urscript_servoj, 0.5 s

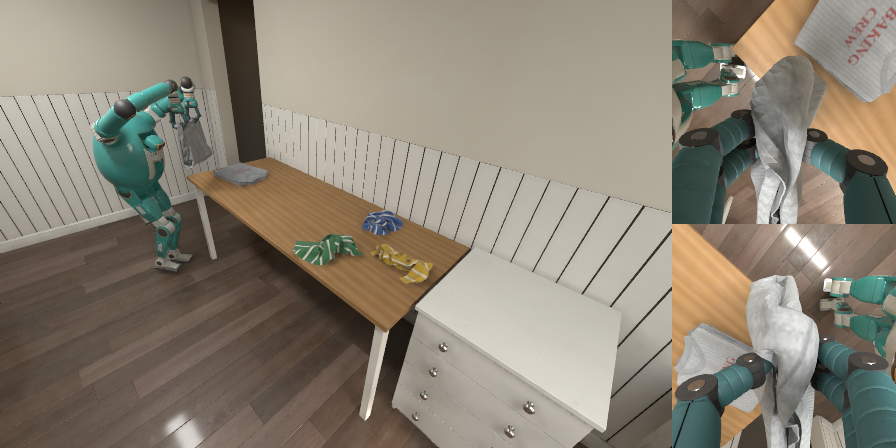R joints 119 55 -71 93 119 -105 -112, 404 -103 1218, 0 0 -100, -100 -2 0, 5, tips 0 -12 144, 12 11 145, -12 10 145. L joints 125 55 -78 92 -57 100 69, 402 89 1220, 0 -2 -100, 100 2 0, 3, tips 0 8 143, 12 -12 146, -12 -11 146. Torso joints 486. Base. Camera 1374 -1879 1666, 1 85 -52, 100 2 5
servoj([2.0852, 0.9535, -1.2390, 1.6198, 2.0767, -1.8273, -1.9543]) # right
rq_move(245) # right
set_thumb([0.000, -0.012, 0.144]) # right
set_index([0.012, 0.011, 0.145]) # right
set_middle([-0.012, 0.010, 0.145]) # right
servoj([2.1744, 0.9583, -1.3626, 1.6139, -0.9923, 1.7413, 1.1979]) # left
rq_move(250) # left
set_thumb([0.000, 0.008, 0.143]) # left
set_index([0.012, -0.012, 0.146]) # left
set_middle([-0.012, -0.011, 0.146]) # left
set_torso([0.486])
set_base([0.000, 0.000, 0.0000])

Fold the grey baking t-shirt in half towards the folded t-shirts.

servoj([2.0865, 0.9495, -1.2395, 1.6172, 2.0762, -1.8280, -1.9541]) # right
rq_move(255) # right
set_thumb([0.000, 0.005, 0.135]) # right
set_index([0.012, -0.002, 0.140]) # right
set_middle([-0.012, -0.002, 0.140]) # right
servoj([2.1731, 0.9623, -1.3624, 1.6156, -0.9923, 1.7416, 1.1968]) # left
rq_move(255) # left
set_thumb([0.000, -0.007, 0.135]) # left
set_index([0.012, 0.003, 0.140]) # left
set_middle([-0.012, 0.002, 0.140]) # left
set_base([0.008, -0.027, 0.0282])
